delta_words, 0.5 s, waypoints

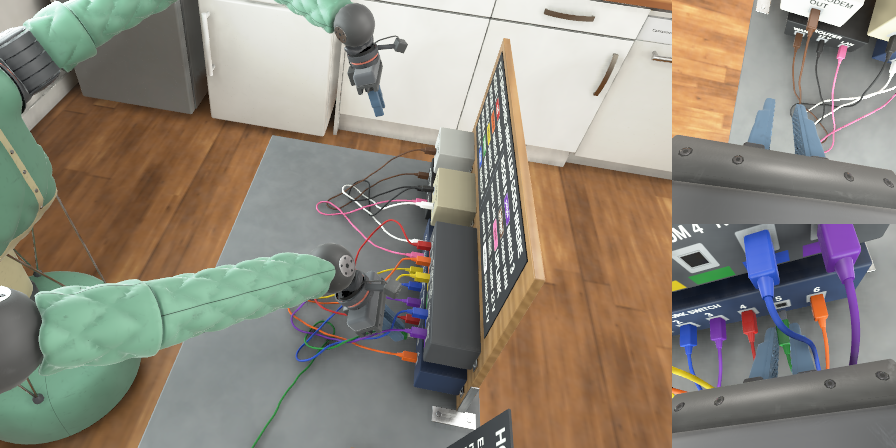R 186 847 533, 68 73 -11, -16 0 -99, 14. L 160 689 1051, 39 92 -6, -16 0 -99, 22. Camera 902, 6 72 69, 100 -8 0

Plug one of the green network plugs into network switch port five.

R down 2 near 2 tipleft 1 close 14 L right 0 tipaway 0
